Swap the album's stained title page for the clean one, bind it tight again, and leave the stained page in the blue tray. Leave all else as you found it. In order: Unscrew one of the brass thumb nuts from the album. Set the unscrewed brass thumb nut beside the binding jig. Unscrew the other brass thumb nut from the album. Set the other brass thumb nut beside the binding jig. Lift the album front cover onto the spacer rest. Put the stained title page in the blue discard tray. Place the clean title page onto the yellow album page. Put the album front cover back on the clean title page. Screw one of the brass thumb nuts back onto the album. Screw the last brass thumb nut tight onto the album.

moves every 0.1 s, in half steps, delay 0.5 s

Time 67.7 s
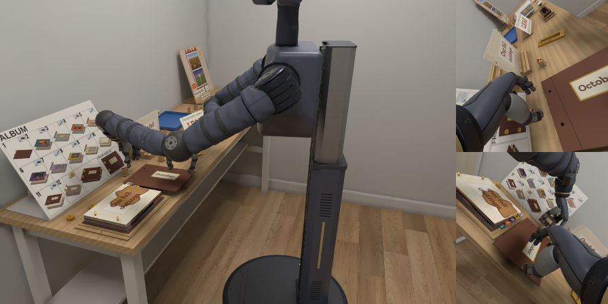C523 R454641538477597502403477508054t515513624i524582625m506582625r490540566l479539560e483608616 L405644560502600501479501402048t516485625i524421626m506421625r490460566l479461560e460601493

R456496495475544482500t501510498i499495499m500495499r500500499l500500499e504514470 L512470406500446498500
R456498497473546482500t500502500i500496500m500496500r500501500l501500500e502512470 L513486403500444498500
R453498498473546482500t500503500m500495500r500501500 L513494401500442500500
R455498499473546482500t499501500i500497500m500496500r500500501l500500501 L511494400498440500500
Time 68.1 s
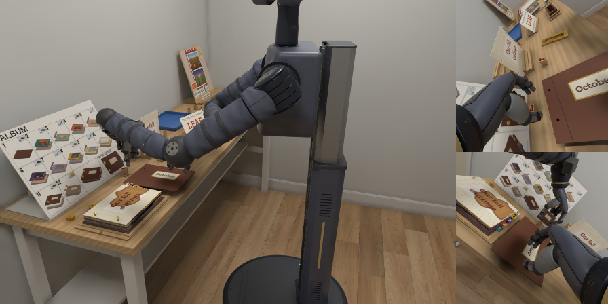C523 R450641538482598496404483524030t515525625i524569625m506570625r490540566l479539560e484610614 L406638553501600501495501400049t515485625i524421626m506421625r490460566l479461560e463606483

R458496497475546482500t501514496i499494498m500493497r500500499l500500499e499504467 L511492400498440498500
R458498497475544482500t500501500i500499500m500499500r500499500l499500500e484484478 L513494401500442498500
R456498497473544482500t501508498i500496499m500496499r500500499l500500499e472468490 L513496401498442500500
R455498499473546482500t499494502i501502501m500502502r500500501l500500501e468460497 L511496400498440500500
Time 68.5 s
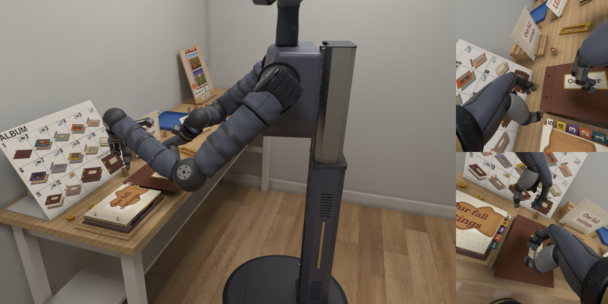C523 R441641536493598481417505556020t515530624i524564625m506565625r490541566l479539559e485613607 L408634531501600502537501407049t515485625i523421626m506421625r490460566l479461560e473614463

R457498499473546482500m500502501e469458500 L511494400498440498500
R458498497473544482500e471456502 L514494399498442498500
R458498497473544482500e473460500 L514494399498442500500
R460498497476546480500e478464497 L513496401498442500500
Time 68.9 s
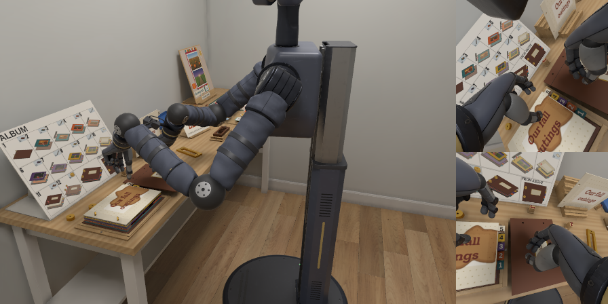C523 R431640535497593464443528577010t516536623i523561625m506561624r490540566l478539559e483610602 L411632509500600501574501433049t515485625i523421626m506421625r490460566l479461560e485617448

R460500497476546480500e482466498 L511496400498440500500
R460502497475544482500e482464500 L511494400498440498500
R465510492479536485500r500500499e485470495 L513494401498442498500
R472518488484526490500e490482488 L512496404498444500500
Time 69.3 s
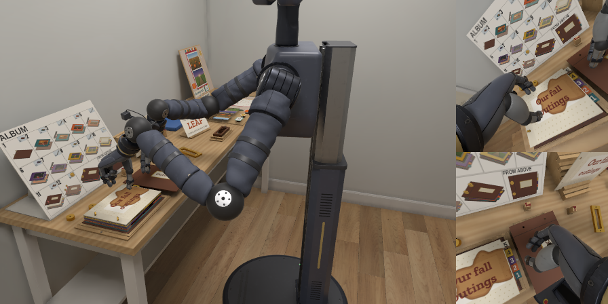C523 R422640534494585447477551583016t515532624i524562625m506562625r490540567l478539560e476601602 L414631486500600501596500472049t515485625i523421626m506421625r490460566l479461560e497617438

R485522486491514494500e495490487 L510498424498456500500
R494520490e498494491 L507498450498470498500
R497512495e497494495 L502500474500482498500
R498506498500500502500e496492499 L500500490500492500500
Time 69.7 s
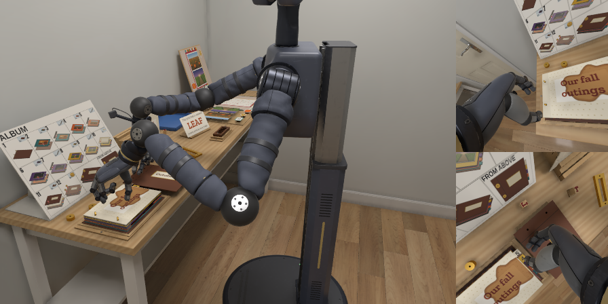C523 R413640532486575436512566575016t515532624i524562625m506563625r490540567l478539560e472594601 L416630464500600501599500517049t515485625i523421626m506421625r490460566l479461560e504616433

Re497490505 L501500496
hold
R500500500
hold
